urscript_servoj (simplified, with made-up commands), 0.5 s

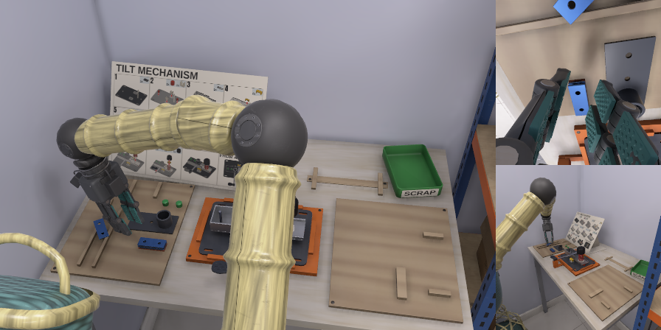R joints 134 7 58 98 -46 -84 9, 621 91 72, -10 -29 -95, 87 -49 5, 30. Torso joints 424. Camera -174 -304 967, 74 10 -66, 10 -99 -4
servoj([2.3392, 0.1204, 1.0183, 1.7142, -0.8055, -1.4670, 0.1580])
rq_move(187)
set_torso([0.424])

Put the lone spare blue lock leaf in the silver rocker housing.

servoj([2.3500, 0.0303, 0.9831, 1.6277, -0.6895, -1.2801, 0.5827])
